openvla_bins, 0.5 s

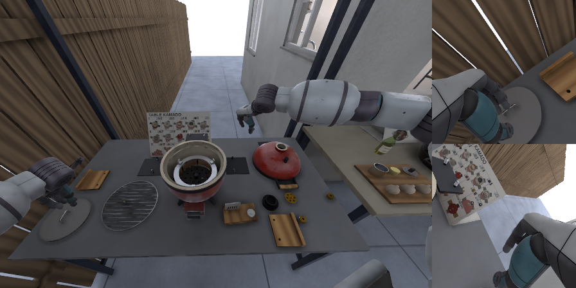R 165 -89 780, 23 62 75, -50 -59 64, 27, tips 21 25 153, 22 91 155, 9 54 93. L -655 259 631, 1 78 63, 100 -2 1, 28, tips 21 -34 153, 33 -82 154, 9 -82 154. Base. Head -21 41. Camera 734, 0 -75 -66

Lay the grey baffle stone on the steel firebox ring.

128 128 128 128 128 128 58 128 128 128 128 128 128 128 128 128 83 154 138 134 91 97 61 128 128 128 128 128 128 128 128 128 128 128 128 128 128
